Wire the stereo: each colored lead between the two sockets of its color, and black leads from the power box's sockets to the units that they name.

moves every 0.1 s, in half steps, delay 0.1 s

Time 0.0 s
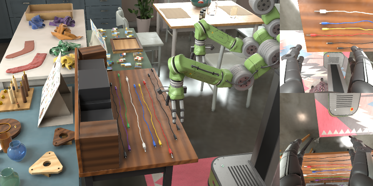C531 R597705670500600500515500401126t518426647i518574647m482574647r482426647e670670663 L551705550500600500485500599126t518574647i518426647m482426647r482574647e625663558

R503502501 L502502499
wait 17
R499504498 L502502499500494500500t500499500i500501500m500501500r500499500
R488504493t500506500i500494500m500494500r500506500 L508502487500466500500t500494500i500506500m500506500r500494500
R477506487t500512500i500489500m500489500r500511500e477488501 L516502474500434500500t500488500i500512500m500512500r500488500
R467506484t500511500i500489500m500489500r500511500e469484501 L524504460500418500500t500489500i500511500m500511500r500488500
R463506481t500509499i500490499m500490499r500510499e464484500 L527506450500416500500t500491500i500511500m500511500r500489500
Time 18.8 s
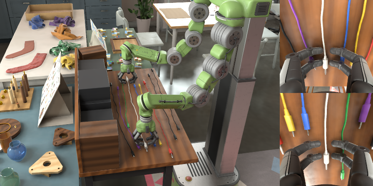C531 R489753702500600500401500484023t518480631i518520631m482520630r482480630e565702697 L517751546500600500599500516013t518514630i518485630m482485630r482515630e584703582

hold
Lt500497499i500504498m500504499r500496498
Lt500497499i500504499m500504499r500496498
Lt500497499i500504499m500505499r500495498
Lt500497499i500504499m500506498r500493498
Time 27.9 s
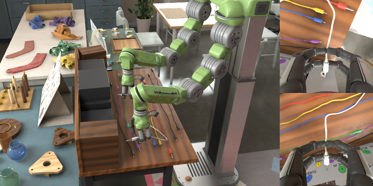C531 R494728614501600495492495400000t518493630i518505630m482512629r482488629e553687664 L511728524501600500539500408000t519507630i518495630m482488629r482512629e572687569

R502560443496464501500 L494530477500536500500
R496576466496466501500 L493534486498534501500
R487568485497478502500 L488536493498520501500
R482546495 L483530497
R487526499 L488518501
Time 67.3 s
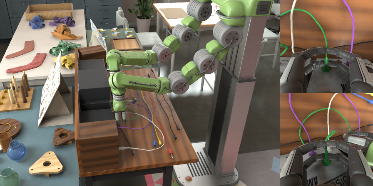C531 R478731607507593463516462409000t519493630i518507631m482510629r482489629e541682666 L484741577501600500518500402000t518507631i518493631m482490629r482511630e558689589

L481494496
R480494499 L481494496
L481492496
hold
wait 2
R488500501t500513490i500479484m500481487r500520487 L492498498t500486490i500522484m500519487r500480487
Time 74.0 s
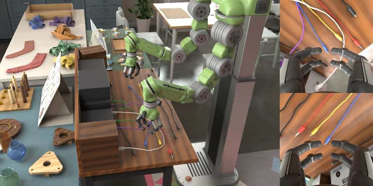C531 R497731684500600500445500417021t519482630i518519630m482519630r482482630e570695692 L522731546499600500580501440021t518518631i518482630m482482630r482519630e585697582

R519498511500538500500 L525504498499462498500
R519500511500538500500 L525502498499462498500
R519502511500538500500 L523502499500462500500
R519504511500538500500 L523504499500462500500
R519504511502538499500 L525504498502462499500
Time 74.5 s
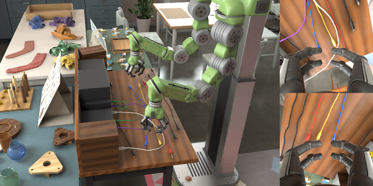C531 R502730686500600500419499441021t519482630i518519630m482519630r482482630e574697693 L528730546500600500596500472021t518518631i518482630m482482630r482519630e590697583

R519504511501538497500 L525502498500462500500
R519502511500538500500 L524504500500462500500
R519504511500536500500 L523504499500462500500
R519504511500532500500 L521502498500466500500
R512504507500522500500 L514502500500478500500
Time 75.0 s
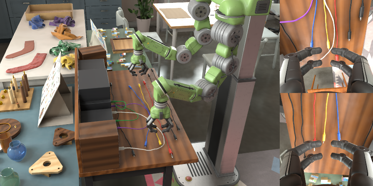C531 R507730689500600500404500473021t519482630i518519630m482519630r482482630e579697694 L534730545500600500600500507021t518518631i518482630m482482630r482519630e594697585

hold
hold
L500504500500500500500
R501502502
hold
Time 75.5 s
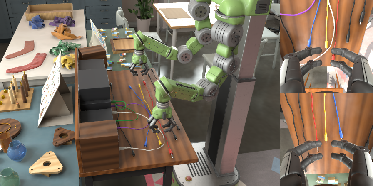C531 R508730690500600500402500482021t519482630i518519630m482519630r482482630e580696694 L536730545500600500598500517021t518518631i518482630m482482630r482519630e595697586

hold
hold
hold
hold
R500506500 L500504500
L500506500
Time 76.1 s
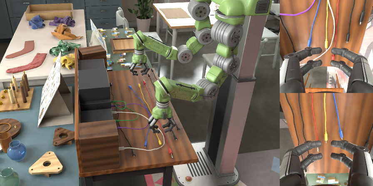C531 R509730690500600500402500482021t519482630i518519630m482519630r482482630e580697694 L536730545500600500598500517021t518518631i518482630m482482630r482519630e595697586

hold
R500504500
hold
hold
R504522492 L498522508499500496500
R506542484e509514499 L495542518502500492500e495500503
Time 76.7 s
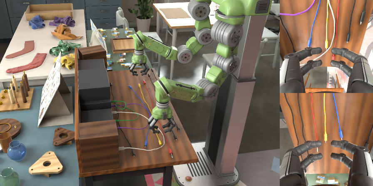C531 R509732689500600500402500482021t519482630i518519630m482519630r482482630e580698694 L536732545501600500598499517021t518518631i518482630m482482630r482519630e595698586

R506556477e513512498 L492554524503500491500e494496506
R505564475e515510497 L491554523502500492500e494498506
R507568478e509504499 L493556519500500490500e492508503
R506568484 L496558515502500492500
R504554492 L498554511501500494500
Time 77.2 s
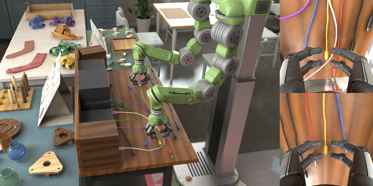C531 R510746684501600500402501482021t519482630i518519630m482519630r482482630e583700693 L534745550510599502598490517021t518518631i518482630m482482630r482519630e594699587

R501538497 L499546506
R500522500 L496526501
L492510498
R504504502i500500501e500508500 L490502500e493494497
L492502498
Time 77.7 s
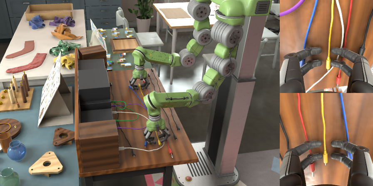C531 R509753683500600500402500482020t519482630i518518630m482518630r482482630e585703693 L532752551512599502598488517021t518518631i518482630m482482630r482519630e593701587

Rr500500501 L496504501499500506500
L498506501497500514500
Rm500500501 L503508501497500517500
L504506499497500514500
L503506501498500508500m500499501
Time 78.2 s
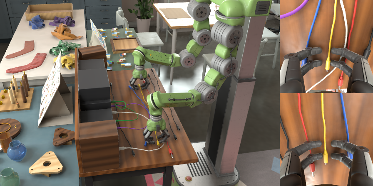C531 R510753683500600500402500482020t519482630i518518631m482518631r482482631e585704693 L531753551503600500598497517020t518518631i518482630m482482630r482519630e595702588

hold
Li500500501
hold
Rr500499500 Lr500500501
Li500499501
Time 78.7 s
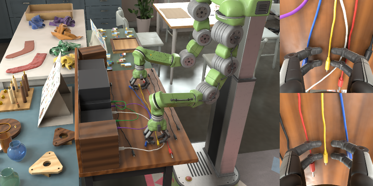C531 R510753683500600500402500482020t519482630i518518631m482518631r482482631e585704693 L531753551500600500598500517020t518518630i518482630m482482630r482519630e597703589

hold
hold
hold
Lm500498501
hold
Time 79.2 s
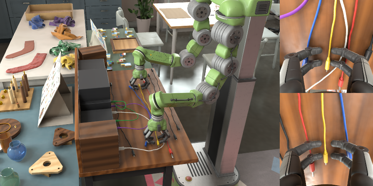C531 R509753683500600500402500482020t519482630i518518631m482518631r482482631e585704693 L531753551500600500598500517020t518518630i518482630m482482630r482518630e597703589

Rt500501500i500499500m500499500r500501500 Lt500499501i500500501m500500501r500499501
Rt500505500i500495500m500495500r500505500 L501504502500502500500t500495500i500505500m500505500r500495500
R501504502500498500500 L501504502500504500500
R501504502500496500500i500495500m500495500r500505500 Lt500496500i500505500m500505500r500495500
Rt500503500i500495500m500495500r500505500 L503504501500502500500t500497500i500505500m500505500r500495500
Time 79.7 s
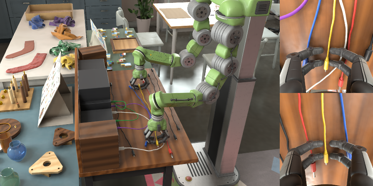C531 R509753683500600500402500481012t519486630i518514630m482514631r482485630e585704693 L531753551500600500599500516012t518514630i518486630m482486630r482514630e597703589

Ri500495500m500495500r500505500 Lt500497500i500505500m500505500r500495500
Rt500503500i500495500m500501500r500499500 Lt500497500i500505500m500499500r500499500
R503504501t500503500i500495500m500501500r500499500 Lt500496500i500505500m500499500r500501500
Rt500504500i500495500 Lt500496500i500505500
Rt500504500i500495500 Lt500496500i500505500
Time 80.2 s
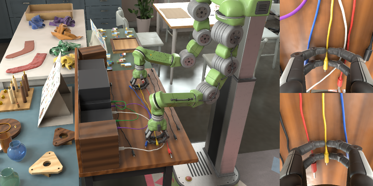C531 R510753683500600500402500481000t519491631i518507631m482513631r482487631e585704693 L531753551500600500599500515000t518509631i518493631m482487631r482513631e598703589

Rt500504500i500495500 Lt500496500i500505500
Rt500505500i500494500 Lt500500499i500503500
Rt500504496i500492495m500493496r500507496 Lt500496496i500508495m500508496r500492496
Rt500510492i500483488m500483491r500517491 Lt500489492i500517488m500517490r500483490
Rt500516487i500476480m500477484r500523484 Lt500484488i500523481m500523484r500477484
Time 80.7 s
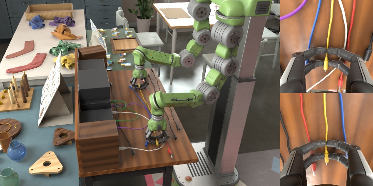C531 R509753683500600500402500481000t519492631i518506632m482511630r482488630e585704693 L531753551500600500599500515000t518509631i518494631m482488630r482511630e597703589

Rm500478485r500522485 Li500523482
Ri500476481
hold
hold
hold
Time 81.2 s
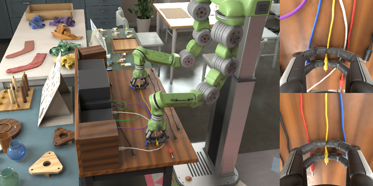C531 R509753683500600500402500481000t519493630i518506631m482510629r482489629e585704693 L531753551500600500599500515000t518508630i518495630m482489629r482510629e598703589

hold
hold
hold
hold
hold
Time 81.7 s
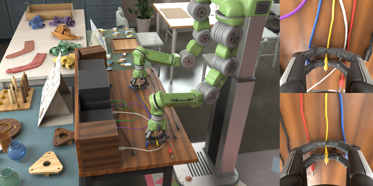C531 R510753683500600500402500481000t519493630i518506631m482510629r482489629e585704693 L531753551500600500599500515000t518508630i518495630m482489629r482510629e598703589

hold
hold
hold
hold
hold
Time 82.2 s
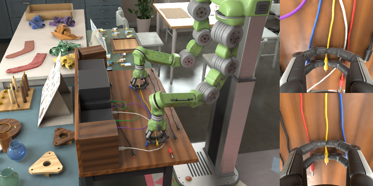C531 R510753683500600500402500481000t519493630i518506631m482510629r482489629e585704693 L531753551500600500599500515000t518508630i518495630m482489629r482510629e598703589

hold
R501490502 L501488502
R500474500 L499470506
R499460498 L492454524500506500500
R497454499500498500500 L491448547500512500500
R496458501500488500500 L485452568500522500500
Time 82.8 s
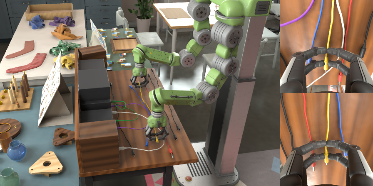C531 R509748683500600500402500481000t519493630i518506631m482510629r482489629e584703693 L531747553500600500599500514000t518508630i518495630m482489629r482510629e597702589

R492468498500474500500 L480460578500530500500
R486476497500466500500 L481472586502534499500
R479480495500462500500 L480480588502536499500
R476486492500460500500 L481488590502538499500
R474492493500462500500 L481490590501536502500e494482516
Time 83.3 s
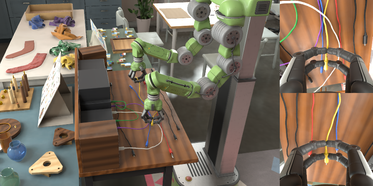C531 R505738682500600500411500455000t519493630i518506631m482510629r482489629e578698692 L526736576500600499599500483000t518508630i518495630m482489629r482510629e597698594

R471498493500462500500 L481492590501536502500e491482516
R471500493500460500500e467492494 L481492590503536501500e488480515
R471502493500460500500e467498494 L481492590502536499500e482482517
R470502491498462501500 L481492590502536499500e478482517
R470502491498462501500e483492497 L481492590501536502500e475484520
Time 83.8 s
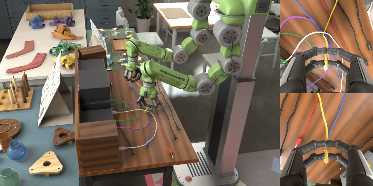C531 R497737680500600500433500426000t519493630i518506631m482510629r482489629e570695691 L520733601501600499587499451000t518508630i518495630m482489629r482510629e593694599

R473502492501462502500 L478492589501536502500
R471500493501462502500 L467490583503536501500
R470500491500462500500 L454492575503536501500t500484489
R470502491500462500500 L440494565501536502500
R470502491498462501500 L430494557501536502500
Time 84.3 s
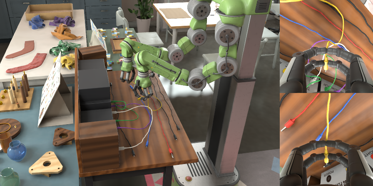C531 R490737678500600500460500408000t519493630i518506631m482510629r482489629e564693690 L513731621500600500569499427000t518508630i518495630m482489629r482510629e585691604

R471502493498460501500 L425492553503536501500
R473504492500460500500 L424494549501536502500m500522485
R473508492501462502500 L423504528501536502500i500523482
R473510492499462503500 L423518508501536502500
R476514492500464500500 L443546495501536502500
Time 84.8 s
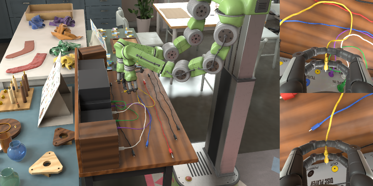C531 R481738676500600500496500400000t519493630i518506631m482510629r482489629e556690688 L493730635501600499540499408000t518507631i518495630m482489629r482510629e565683613

R477520491500468500500 L466570489502532503500
R478524493499482503500 L479566487502520503500
R481526493499494503500 L482546491
R489518495 L488524493
L497510495
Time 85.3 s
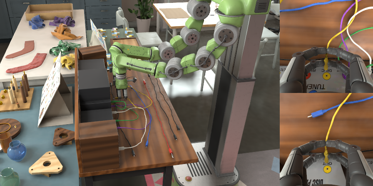C531 R474744675500600500518500402000t519493630i518506631m482510629r482489629e550688687 L482744634501600500519500402000t518507631i518495630m482489629r482510629e556681613

L501504497
R503500501
hold
hold
hold
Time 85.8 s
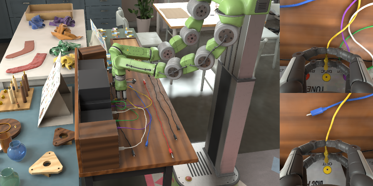C531 R474744675500600500518500402000t519493631i518506631m482510629r482489629e551688687 L482744634500600500519500402000t518507631i518495630m482489629r482510629e556681613

hold
hold
R503500498 L503500498
hold
L503500498
R502500499
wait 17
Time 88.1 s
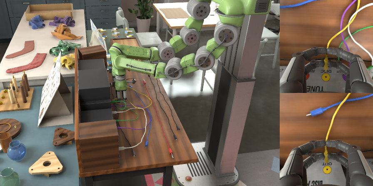C531 R474744674500600500518500402000t519493631i518506631m482510629r482489629e551688687 L482744633500600500519500402000t518507631i518495630m482489629r482510629e557681613

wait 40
Rt499516488
hold
hold
hold
hold
R499500498 L499500498
R496500498 L496500498
R495500496 L493502497r500478485
R495500496 L492502496
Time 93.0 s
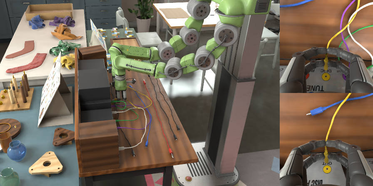C531 R473744674500600500518500402000t519493631i518506631m482510629r482489629e550688687 L481744633500600500519500402000t518507631i518495630m482489629r482510629e556681613

R493500497 L491500497
R493500497 L492500498
R493498497 L493500497
R496500498 L493500497
R496500498 L492500496
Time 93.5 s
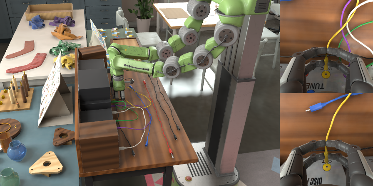C531 R471744674500600500518500402000t519493631i518506631m482510629r482489629e548687687 L479744633500600500519500402000t518507631i518495630m482489629r482510629e554679613

R493500497 L491500497
R491500497 L493502497
R492502496 L492500498
R492502496 L493500497
R491500497 L493500497
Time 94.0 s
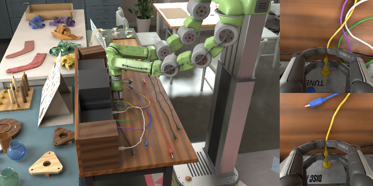C531 R469744673500600500518500402000t519493631i518506631m482510629r482489629e546686686 L476744632500600500519500402000t518507631i518495630m482489629r482510629e551676613

R491498497 L491498497
R489498498 L488498496
R488498496 L485498496
R488498496r500523485 L485498496
R485496496 L485496496
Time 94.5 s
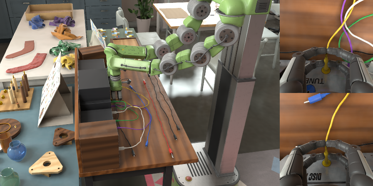C531 R467744673500600500518500402000t519493631i518506631m482510629r482489629e543684686 L475744632501600500519500402000t518507631i518495630m482490629r482510629e549674613

R482494495 L482494495
R481494496 L479494495
R479494495m500478484 L477494494
R479494495 L479494495
Ri500475480
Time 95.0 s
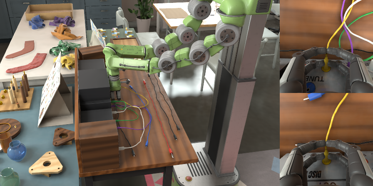C531 R466744673501600500518500402000t519493631i518506631m482510630r482489630e541683686 L473744632501600500519500402000t518507631i518495630m482490629r482510629e546671614

hold
hold
R492498498t499514489i500477483m500480486r500521486 L491498497t500486489i500521483m500520486r500480486
R500502500t499506494i500489491m500489493r500512493 L499502498t500495494i500510491m500511493r500489493
R502502499t500494499i500505498m500502499r500499499 L499502498t500506498i500494498m500498499r500502499
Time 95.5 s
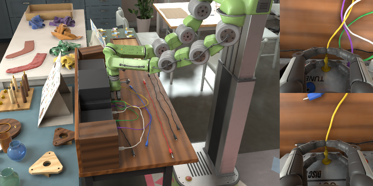C531 R466744673500600499518500402000t519493631i518506631m482510630r482489630e542683686 L473744632500600500519500402000t519507631i518495630m482490629r482510629e547673613

Rt500489500i500512499m500508500r500493500 Lt500510500i500487500m500492501r500508501
Rt500489501i500514500m500509501r500492501 Lt500510501i500485501m500492501r500508501
R503500498i500510501m500508501r500493501 L504500499i500490502m500493502r500507502
R516494502t500498500i500503501m500503501r500497501 L518494502t500502501i500497501m500498501r500502501
R528488505 L532484505
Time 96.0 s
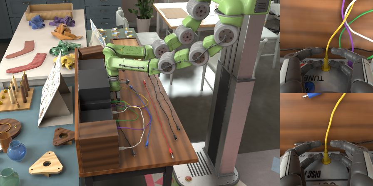C531 R465744672500600500518500402021t518481631i518518630m482518630r482482630e542684686 L472744631500600500519500402021t518519630i518482630m482482630r482518630e548673613

R533480506t500501500m500499500r500501500 L547462505500496500500t500499500
R533474506502502499500 L556442501500490500500
R532472505502508499500 L554430487500480500500
R529472504500518500500 L548426468499472498500
R527472508499528498500 L548444443501466497500
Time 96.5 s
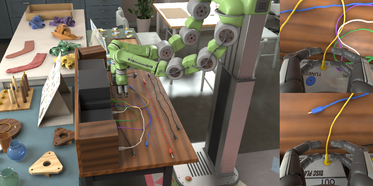C531 R473738674499600500515500401020t518482631i518518631m482518631r482481631e549687687 L484732631499600500526500404021t518518631i518482631m482482631r482518631e559681612

R527472511501534497500 L552468424501466497500
R531478513502536499500 L556488414501466497500
R536484517500536500500 L556498411499466498500
R538492520500536500500 L557504409499466498500
R536496521502536499500 L557508409499466498500
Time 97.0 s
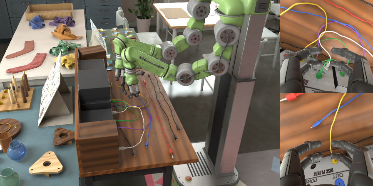C531 R481731677499600500485500401020t518482631i518518631m482518631r482482631e556688689 L498723612499600501554501416021t518518630i518482631m482482631r482518631e572685603

R536500521501536497500 L555512410498466497500
R537502523499536498500 L555512410498466497500
R537504523500536500500 L555512410499466498500
R539504522502536499500 L556512411499466498500
R538502520502536499500 L556512411499466498500
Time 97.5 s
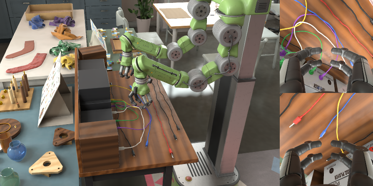C531 R492730684500600500450500413020t518482631i518518631m482518631r482482631e566692692 L513725585499600500579501439021t518518630i518482631m482482631r482518631e587690594

R536502521500536500500 L556512411499468498500
R537502523500536500500 L556512411499468498500
R537504523499536498500 L554512413499466498500
R537504523499538498500 L554512413497466499500
R537502523502536499500 L554512413497468499500
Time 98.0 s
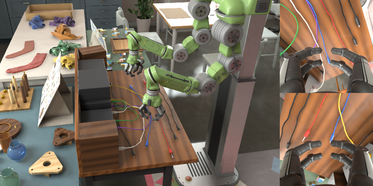C531 R501730689500600500426500432020t518482631i518518631m482518631r482482631e574694694 L526727564500600501593500464021t518518631i518482631m482482631r482518631e594691590

R536502521502536499500 L556510411499468498500
R536502521500536500500 L557510413499466498500
R537504523500536500500 L556512414499466498500
R537504523502536499500 L551510418498468501500
R536504521502536499500 L543508432498468501500
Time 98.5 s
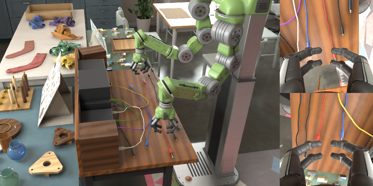C531 R512730695500600500407500464020t518482631i518518631m482518631r482482631e585696695 L542729538500600501600500497021t518518631i518482631m482482631r482518631e598693584

R532504519500532500500 L531506453499470498500
R522504514500520500500 L518504473499480498500
R507504507500508500500 L506504491
hold
R501506502
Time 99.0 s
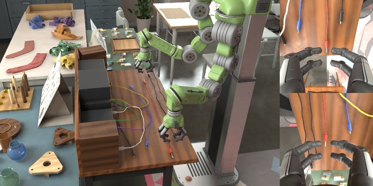C531 R517730699500600500401500483020t518482631i518518631m482518631r482482631e589697695 L548730529500600501599500515021t518518631i518482631m482482631r482518631e598694581

Re512450499
L503502501
hold
hold
hold
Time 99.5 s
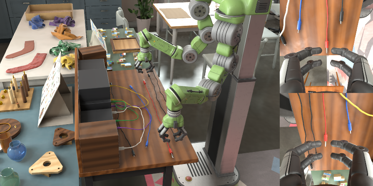C531 R517730699500600500401500483020t518482631i518518631m482518631r482482631e589697695 L548730529500600500599500514021t518518631i518482631m482482631r482518631e598694582

hold
L499504503
R501506502
hold
R501504502
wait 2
R504522492500502500500t500498500i500502500m500502500r500499500 L500520510500498500500t500502500i500498500m500498500r500502500
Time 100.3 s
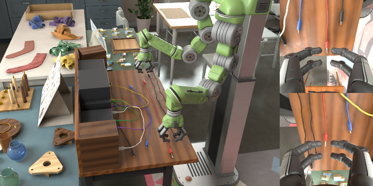C531 R517730699500600500401500483020t518482631i518518631m482518631r482482631e589697695 L547730529500600500599500514021t518518631i518482631m482482631r482518631e598694582

R506542484500504500500e509508499 L499540520500496500500e510510515
R506556477500504500500m500501500e516508499 L498556526498496501500m500499500e509504513
R508564476500504500500r500499500e512500499 L499564527498496501500e515522522
R507568481498504501500 L500568524498496501500
R505566487498504501500 L500566517
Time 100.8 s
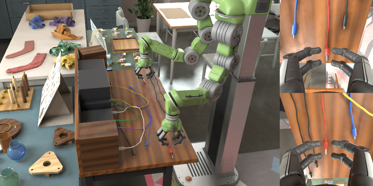C531 R518741694501600501401501486024t518480631i518520631m482520631r482481631e592699695 L547741534500600500599500517024t518520631i518480631m482480631r482520631e600698586

R504554492 L500554510
R503540498 L499538503
R503522501 L501522502
L503510501
R501504502
